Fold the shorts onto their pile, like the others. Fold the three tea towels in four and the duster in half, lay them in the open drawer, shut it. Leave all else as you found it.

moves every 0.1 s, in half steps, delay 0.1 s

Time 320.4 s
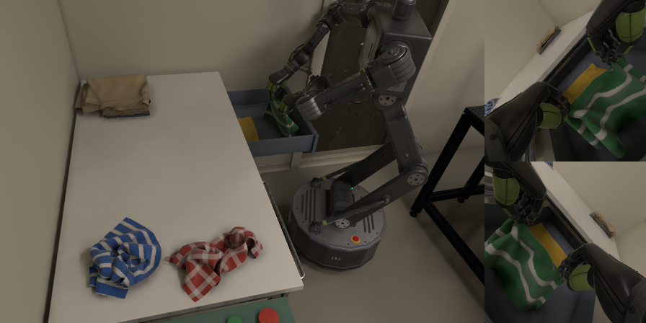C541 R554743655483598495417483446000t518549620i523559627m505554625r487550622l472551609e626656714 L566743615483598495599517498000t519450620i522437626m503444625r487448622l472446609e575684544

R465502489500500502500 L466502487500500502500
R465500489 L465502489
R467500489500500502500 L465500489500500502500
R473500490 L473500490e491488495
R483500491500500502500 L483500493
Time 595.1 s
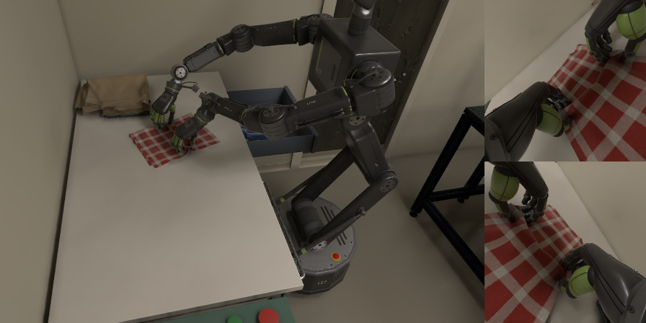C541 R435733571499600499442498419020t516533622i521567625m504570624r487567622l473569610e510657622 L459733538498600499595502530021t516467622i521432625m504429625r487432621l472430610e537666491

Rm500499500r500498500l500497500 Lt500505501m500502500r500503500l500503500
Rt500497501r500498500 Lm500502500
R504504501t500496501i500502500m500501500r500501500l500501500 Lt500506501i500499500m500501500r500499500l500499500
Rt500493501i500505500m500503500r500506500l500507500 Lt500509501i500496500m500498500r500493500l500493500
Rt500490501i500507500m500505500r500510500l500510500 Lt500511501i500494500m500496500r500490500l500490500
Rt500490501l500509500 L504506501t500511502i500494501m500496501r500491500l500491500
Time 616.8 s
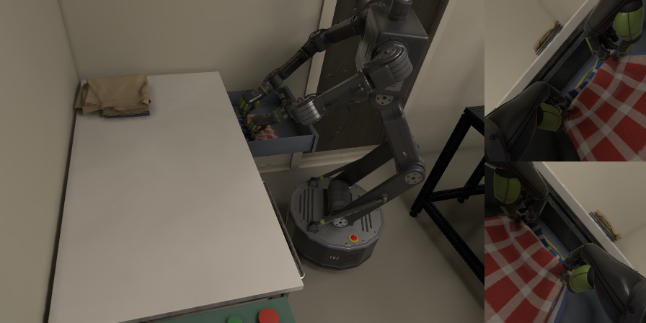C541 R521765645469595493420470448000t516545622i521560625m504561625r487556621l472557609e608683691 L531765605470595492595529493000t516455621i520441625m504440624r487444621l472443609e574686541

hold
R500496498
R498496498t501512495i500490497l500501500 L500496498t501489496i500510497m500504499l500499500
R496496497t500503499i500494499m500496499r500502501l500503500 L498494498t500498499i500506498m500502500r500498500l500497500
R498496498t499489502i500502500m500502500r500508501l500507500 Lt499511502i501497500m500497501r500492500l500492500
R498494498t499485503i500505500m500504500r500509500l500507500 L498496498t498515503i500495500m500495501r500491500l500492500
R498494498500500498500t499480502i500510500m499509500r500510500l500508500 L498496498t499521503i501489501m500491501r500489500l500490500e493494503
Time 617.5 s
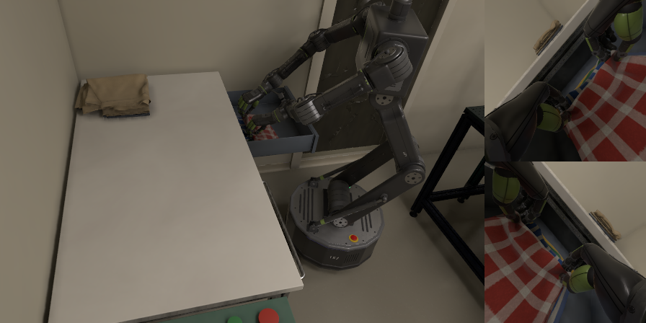C541 R520765645469595493420470448005t515540623i521559625m504561625r487560622l472562609e608683691 L531765605470595492595529493004t516460622i521441625m504439625r487440621l472438609e574686540

R498496498t500486501m500507500r500507500l500508500 L498494498t499513501i500492500
R498494498i500507500m500506500r500507500l500508500 Lt500508500i500494500m500494500r500494500l500494500
R500496498i500503500 L498496498
hold
hold
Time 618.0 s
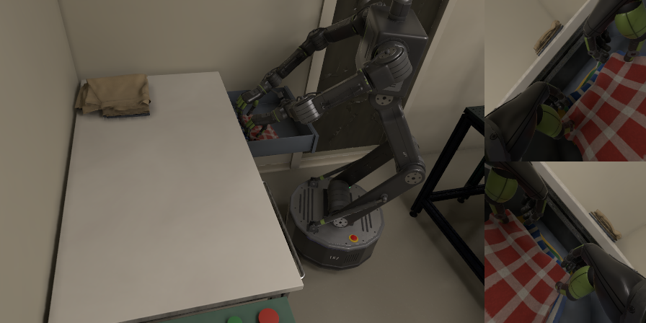C541 R520764645470595493420471448032t515523624i521570625m504570625r487571622l472572609e606681691 L530764604470595492595529493031t515476624i521430625m504430626r487430621l472428609e573685540

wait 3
R502478498t500498500i500502500m500501500r500501500l501502500 L502480498t500502500i500498500m500498500r500498500l500498500
R504458499500498500500t500497500i500503500m500503500r500503500l501503500 L504458499t500504500i500497500m500497500r500497500l500496500
R508438501 L510438499t500503500i500497500
R516426504500500498500t500498500i500502500l500502500 L516426500500498498500t500503500i500498500m500498500r500498500e477468480
R525420508499502496500m500501500 L524420500t500501500e477466480
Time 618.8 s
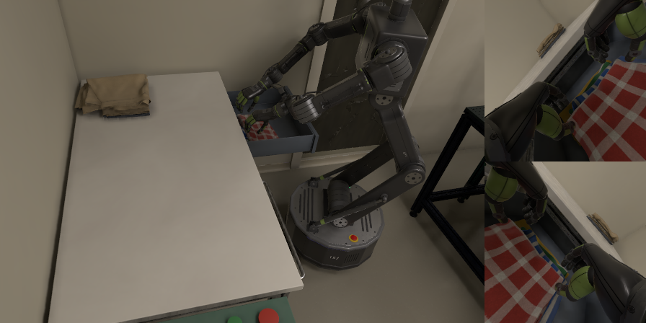C541 R520756645470595492420471447037t515521624i521573625m504573625r487573622l473575609e606675696 L531757604470595492595529493037t515479624i521427625m504427626r487427621l472425609e571682537

R533422511 L533420497502498498500e481470481
R536424513501502496500 L541424496503498496500
R538428514501502494500t500501500r500499500l500499500 L543428494501496496500t500499500m500501500r500501500l500501500
R538432514501502496500t501505500i500498500m500498500e515432533 L546432491503492496500t501494500i500502500m500502500
R538436514499504496500t500503500i500496500m500497500r500497500l500497500 L550436487503490496500t500497500i500503500m500503500r500503500l500503500
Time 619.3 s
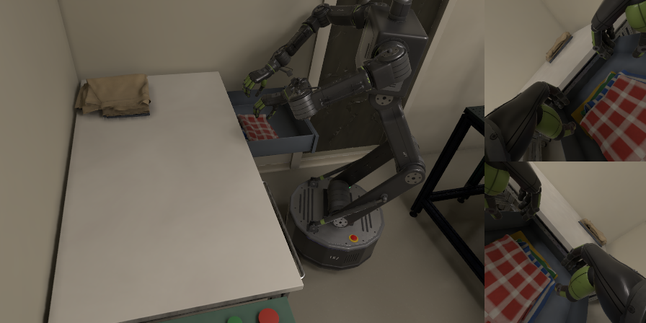C541 R529736648473596493418473449038t515520624i521574625m504574625r487574622l473576609e609657709 L540736604473596493596527495038t515480624i521426625m504426626r487426621l472424609e566675532

R540438516499504496500t501506499 L555438484503488496500t501494499m500502499e496492501
R540442516499504496500t500501500m500497500r500497500l500497500 L558442480503488496500t500499500i500503500m500503500r500503500l500503500e497494504
R534454513501504496500t500506499i500498499m500498499 L549454483502490498500t500495499m500502499e499500506
R525468510501502496500t500498501i499500500m500499500 L537470485500492498500t500502500i500499500m500499500
R514484504t500505499i500496499m500498499 L519486493t500494499i500503499m500502499
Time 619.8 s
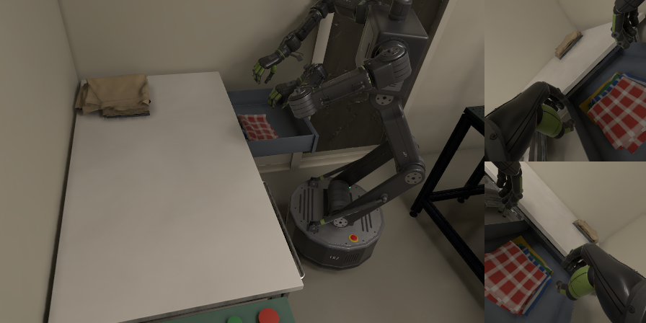C541 R539720653476597493416475452029t515526624i521570625m504570625r487570622l473572609e617643716 L554720600476597493597525505029t515474624i521430625m504430625r487430621l472428609e565673532

Rt500497501i500502501m500501501 L507494497t500502501i500501500m500500501
Ri500500501m500500501
R500498498m500500501 Li500499501
R504498499t499500500m500499500r500499500l500499500 Lt500504500i500498500m500499500r500499500l500499500
R522498499500502502500i500499500 L503496494500502500500i500498500
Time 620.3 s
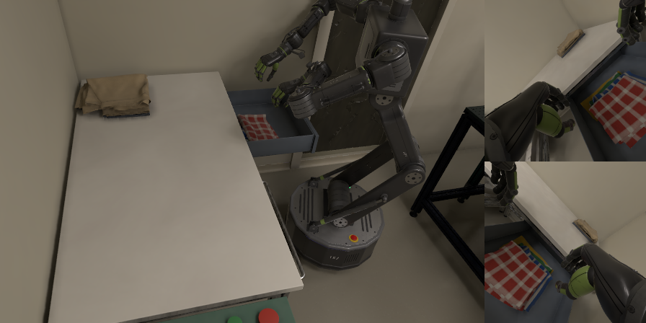C541 R540718654477597493415476453030t515525624i521569626m504570626r487570622l473572609e618641717 L556718599477597493597524507029t515475624i521431625m504430626r487430621l472428609e565674533

R543498498497504504500t500501500i500498500m500499500r500497500l500497500 L501492490500504500500t500505500i500495500m500496500r500495500l500496500
R567500498495506505500t501506499i500496499m500498499 L502488486500506500500m500496500l500496500
R583502496495508509500t500504500m500496500r500496500l500496500 L503486482500508498500t500505500i500494500m500494500r500494500l500494500
R589504497495508509500t501506499i500496499m500498499 L501486480498510498500t500505500m500495500
R589506497495508509500t500502500i500497500m500496500r500496500l500496500 L499484478498510498500t500505500i500495500m500495500r500496500l500495500
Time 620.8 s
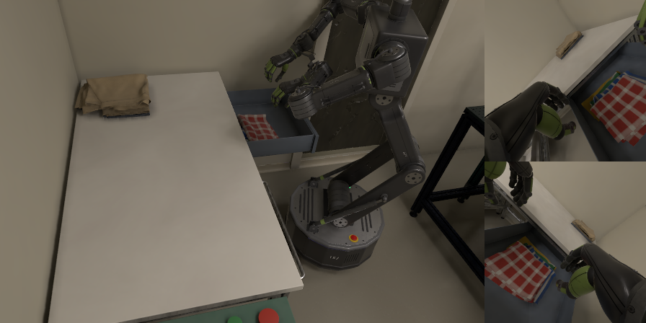C541 R554719654472596491414471457022t515529624i521566625m504567625r487567622l472569609e632646721 L557716597477597493597523503039t515480624i521426625m504426626r487425621l472423609e565672529

R587510499495508507500t500503500i500499500m500499500 L498484475498510498500t500505500i500495500m500495500r500496500l500496500
R585514498495506507500t501508498i500496499m500498499r500496500l500496500 L498484473498510500500t500505500i500495500m500496500r500495500l500495500
R585514498495506509500t500499500i500500501m499500500 L500484474498510500500t500506500i500495500m500495500r500494500l500495500
R585514498495508509500t500505499i500497500m500498500r500497500l500497500 L500484474498510498500t500505500i500496500m500496500l500495500e497474467
R585518496495508509500t499499502i500498501m500497501 L500482472498510498500t500507500i500493500m500493500r500493500l500494500
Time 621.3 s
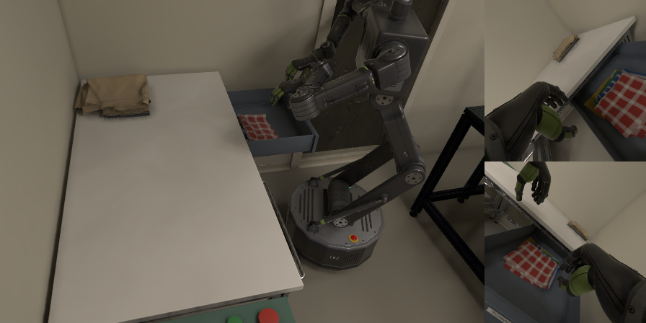C541 R577722654464593489414462465012t516535623i521562625m504564624r487561622l472564609e650648723 L556712590478597494597522493054t515488624i521418625m504419626r487418621l472416609e564668520

R585524498494506511500i500495500m500496500r500497500l500497500 L500482470498512498500t500504500i500496500m500495500r500496500l500497500
R585530498492506511500t500501501m500495500e510508498 L499482465498514498500t500509500i500491500m500491500r500491500l500493498
R583536498492506511500t500504499i500497499m500498500r500497500l500497500e499524494 L497482463496514497500t500505500i500496500m500495500r500495500l500497499
R578544495494506513500t501512496i500494498m500497499 L499482465496514497500t500510500i500490500m500490500r500490500l500491497
R571552496494506511500t500502500i500499500m500499500r500498500l500498500 L499482467498514498500t500505500i500495500m500495500r501495500l500496498
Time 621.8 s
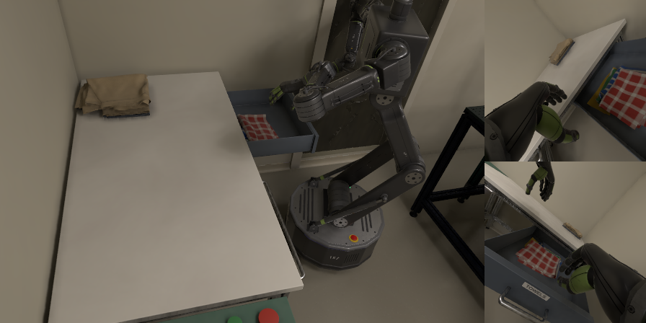C541 R601729654454588486417452473007t515536624i521558625m504559625r487558622l472560609e656649723 L556708582479598494596519480074t515497624i521409625m504408626r487408622l472407608e565660507

R555560496495504509500t500505498i500497499m500498499 L498482471498514498500t500510500i500490500m500491500r501491500l500493496
R541566496495504507500t499496502i500501501m500498501 L498484475498512498500t500506500i500495500
R529558496497504506500t500504499i500498500m500499500 L496488483498508500500t500507499i500494499m500493499r500493500l500493497
R516544498497502504500t500497502i500501501m500499501 L498492488500504500500l499494497
R506526499t501505498i500497499m500498499 L501494494500502500500
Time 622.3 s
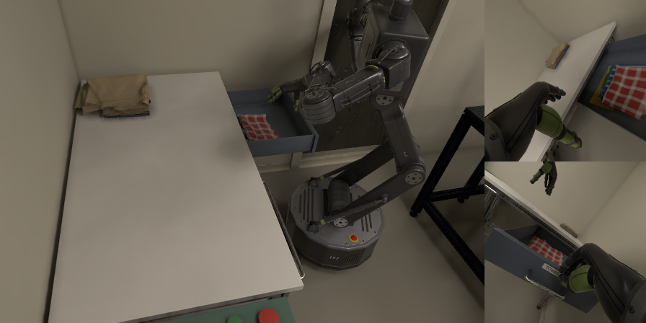C541 R614745653445582484420443480001t515540624i521555625m504557625r487556622l472558609e653666718 L555704575480598494594517469095t515509624i521399626m504398626r488397622l473401605e569654496

Rt500496501i500501500m500499500
hold
hold
L500500498
R500506498e494508501 L500508498e498504500
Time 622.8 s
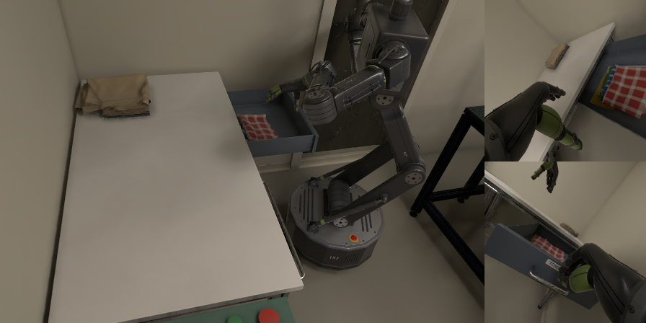C541 R615749653445582483421442480002t515538624i521555625m504556625r487556622l472558609e653669717 L555703575480598494593517468096t515511623i521398625m504395625r488395622l472397603e569653495

R500520498e494522499 L500520498e498516500
R500534498e498534500 L500534498e500532500
R502544498e500544498 L502544498e502544500
R502548498e498548498 L502548498e502548500
R500544500e498546498 L502546498e500546500
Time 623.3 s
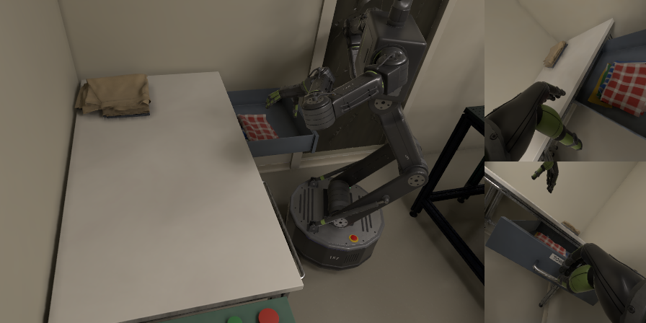C541 R615756653445582483421443480002t515538624i521556625m504556625r487556622l472558609e652676716 L555711575480598494593517468096t515511623i521398625m504395625r488395622l472397603e569659495

R500540500e500540500 L500540500e500542500
R500538500e500538500 L500538500e500538500
R500536498e500538500 L500536498e500536500
R500534498e502538502 L500536498e500538498
R500536500e502538502 L500538498e500540500
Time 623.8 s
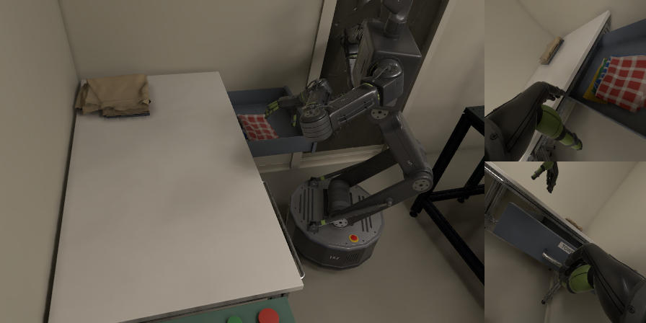C541 R615768653445582483421442480002t515538624i521556625m504556625r487556622l472558609e651688716 L555723575480598494593517468096t515511623i521398625m504395625r488395622l472397603e570671495

R500540500e500540500 L500538500e500540500
R500536498e500538500 L500536500e500538500
R500526498e501530504 L500526498e498532500
R500512500e501516504 L500512498e496520499
hold
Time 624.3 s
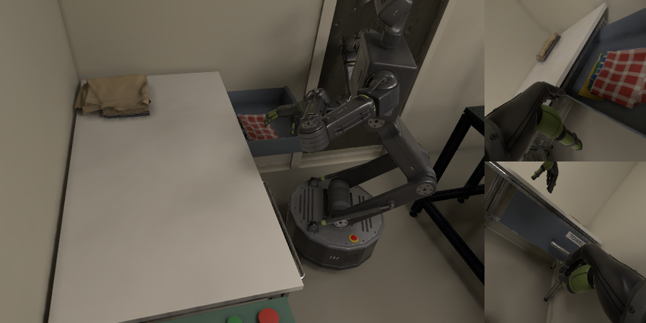C541 R615778653445582483421443480002t515538624i521556625m504556625r487556622l472558609e652698716 L555733575480598494593517468096t515511623i521398625m504395625r488395622l472397603e569681495

hold
hold
hold
R496500497
R490500497
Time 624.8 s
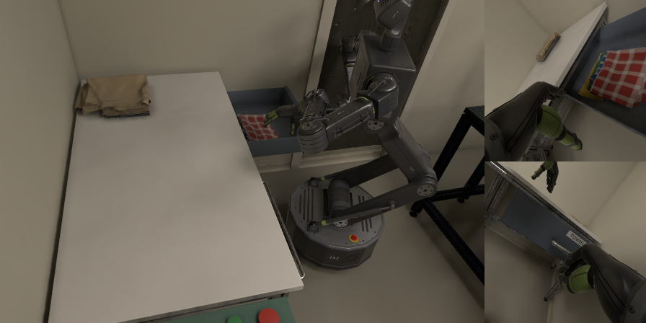C541 R615778653445582483421443480002t515538624i521556625m504556625r487556622l472558609e652698717 L555733575480598494593517468096t515511623i521398625m504395625r488395622l472397603e569682495

R484498496
R483498493
R481500493
R479500493
R477498493
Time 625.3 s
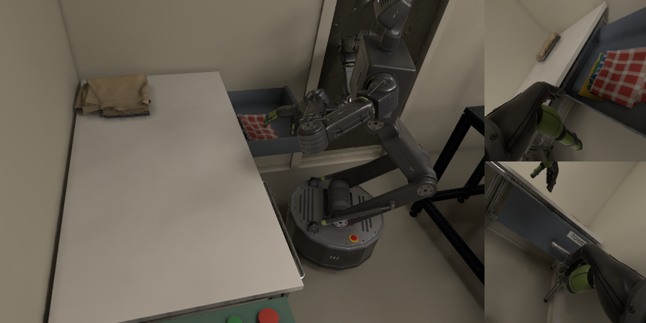C541 R611779652445582483421443480002t515538624i521556625m504556625r487556622l472558609e651699716 L555733575480598494593517468096t515511623i521398625m504395625r488395622l472397603e569682495

R477498493
R477498493
R471498492m500502501
R465498491
R461500490m500503501
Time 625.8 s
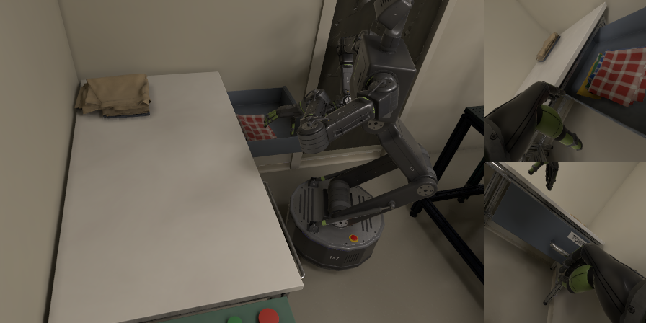C541 R605778650445582483421442480001t515538624i521556625m504553624r487556622l472558609e649700716 L555733575480598494593517468096t515511623i521398625m504395625r488395622l472397603e569682495

R457500488m500504501
R451498487
R446498484
R440498483m500505502
R438498483e467508491
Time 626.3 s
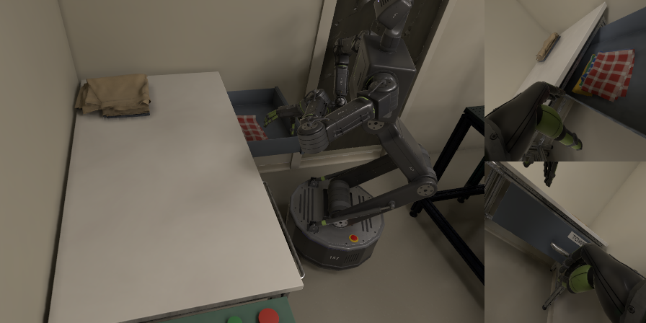C541 R592779647445582483421442481002t515538624i521556625m504554624r487556622l472558609e643702714 L555733575480598494593517468096t515511623i521398625m504395625r488395622l472397603e569682495

R436496482e463508490
R436496480
R434498482m499505502
R436498482502498500500
R436496482
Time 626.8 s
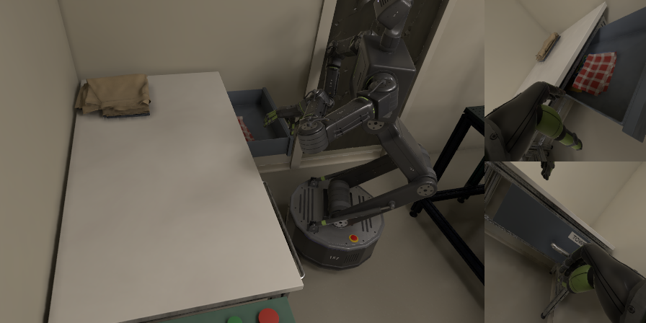C541 R577779643445582483420442481002t515538624i521556625m504555625r487556622l472558609e636705712 L555733575480598494593517468096t515511623i521398625m504395625r488395622l472397603e569682495

R436496482
R436496482e462508482
R438498483m500503501e460506482
R438498483e462508480
R440498483e464508481
